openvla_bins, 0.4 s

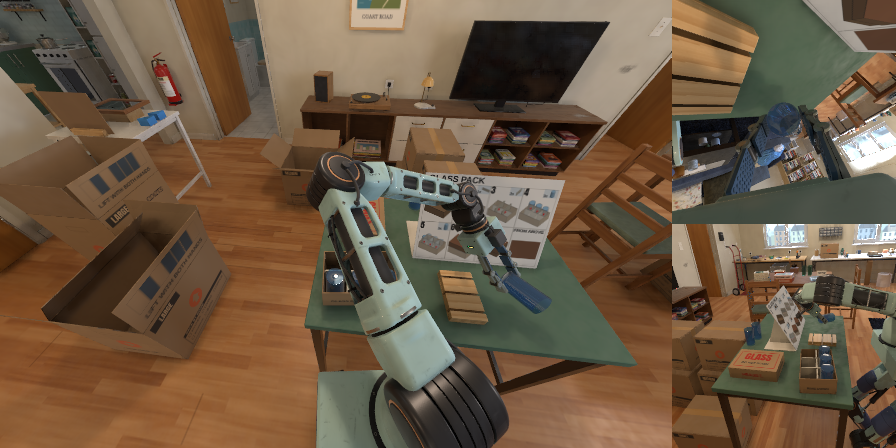R 478 151 629, 59 79 19, 74 -61 27, 52. Base. Camera 666, 0 -70 -72

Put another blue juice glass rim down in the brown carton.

69 84 136 184 142 143 75 128 128 128
